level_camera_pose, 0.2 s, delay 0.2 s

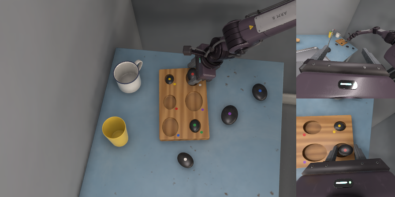R 12 1166 652, -45 88 12, 1 -12 99, 53. L 242 869 -178, -39 7 92, 85 -35 39, 110. Camera 1196, -11 89 43, 99 12 0
R503791413455588512501488599053 L560717206461507592585465539110

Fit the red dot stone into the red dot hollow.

R503791413455588513501486599046
